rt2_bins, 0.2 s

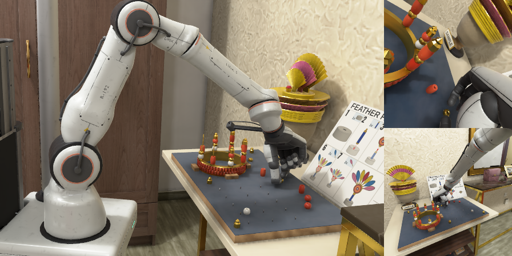R 612 292 24, 22 -11 -97, 43 90 0, 12, tips 25 43 155, 25 90 157, 9 62 105, -14 57 94, -30 56 84. Camera 378 -963 527, -4 96 -27, 100 6 6

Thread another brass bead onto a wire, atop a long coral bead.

0 128 128 128 128 128 128 246 127 133 128 128 124 128 128 128 128 128 128 128 128 128 128
